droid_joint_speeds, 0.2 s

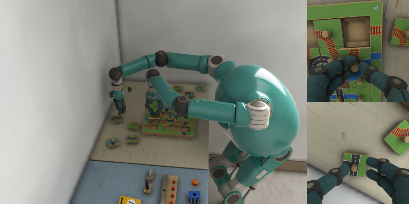R joints 103 62 -66 67 89 -91 -78, 637 -295 63, -2 1 -100, -28 96 1, 27, tips 0 -23 146, 12 22 147, -12 22 147. L joints 122 0 -69 55 -96 94 53, 452 -216 71, -1 1 -100, 89 -45 -1, 3, tips 0 9 146, 12 -11 147, -12 -11 147. Torso joints 354. Base. Camera 755 1311 1199, -16 -81 -56, -98 21 -2

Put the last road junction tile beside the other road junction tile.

[-0.03, -0.20, -0.02, -0.44, -0.12, 0.12, 0.29, 0.78, 0.000, 0.000, 0.000, 0.000, 0.000, 0.000, 0.000, 0.000, 0.000, -0.12, -0.08, -0.10, -0.09, -0.08, -0.13, -0.03, 1.00, 0.000, 0.000, 0.000, 0.000, 0.000, 0.000, 0.000, 0.000, 0.000, 0.001, 0.000, 0.000, 0.00]
